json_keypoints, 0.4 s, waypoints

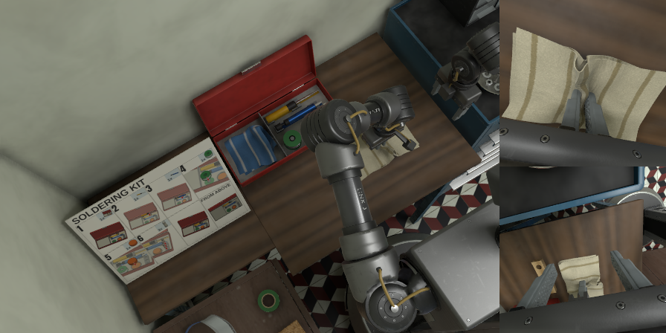R 420 -203 153, 0 7 -100, -100 -1 0, 80. L 454 -32 15, 0 0 -100, -4 100 0, 9. Base. Camera 76 415 1428, 35 -6 -94, -49 -86 -13
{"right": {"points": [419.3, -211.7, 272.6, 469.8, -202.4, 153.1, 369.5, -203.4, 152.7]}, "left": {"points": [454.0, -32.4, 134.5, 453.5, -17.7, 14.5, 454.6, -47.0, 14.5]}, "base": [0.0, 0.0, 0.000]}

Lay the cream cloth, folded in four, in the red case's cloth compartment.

{"right": {"points": [419.9, -211.6, 272.4, 470.4, -202.3, 152.9, 370.0, -203.3, 152.6]}, "left": {"points": [454.2, -32.3, 135.0, 453.8, -20.0, 15.1, 454.7, -44.5, 15.0]}}
